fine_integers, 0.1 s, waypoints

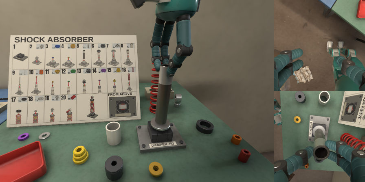R 353 -272 207, 4 0 -100, 93 -36 4, 20, tips 0 -18 145, 12 18 146, -12 21 146. L 319 301 311, 0 0 -100, 0 -100 0, 60, tips 0 39 145, 12 -38 146, -12 -38 146. Base. Head -38 25. Camera 181 -57 272, 72 -56 -42, -61 -79 0
35335,-27215,20741,25719,17581,486,1976,0,-1752,14474,1152,1813,14629,-1151,2056,14623,31876,30089,31102,-31402,21,2,5955,0,3896,14534,1152,-3769,14611,-1152,-3769,14611,0,0,0,-6581,4310

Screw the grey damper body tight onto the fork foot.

35458,-27057,20741,30190,8385,615,510,0,454,13471,1151,-271,13738,-1152,68,13909,31840,30154,31078,-31447,17,14,6004,0,3925,14537,1152,-3799,14611,-1151,-3799,14611,-54,4,-2,-6506,4279
